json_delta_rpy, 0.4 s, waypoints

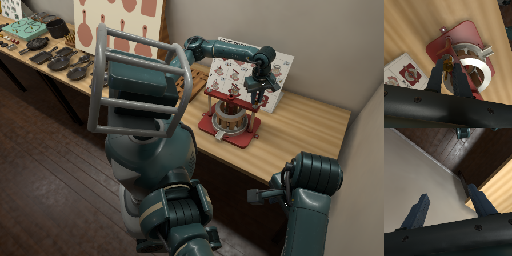R 288 -299 356, 1 1 -100, 0 100 1, 69. L 483 181 232, 1 1 -100, -100 8 -1, 18. Base. Camera 78 -414 896, 12 63 -77, 96 -28 -8

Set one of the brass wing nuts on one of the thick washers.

{"right": {"position": {"x": -0.2, "y": 0.0, "z": 0.1}}, "left": {"position": {"x": 0.0, "y": -0.2, "z": -12.8}, "grip": 0.00}, "base": {"forward": 0.0, "left": 0.2, "turn_left": 0.0}}
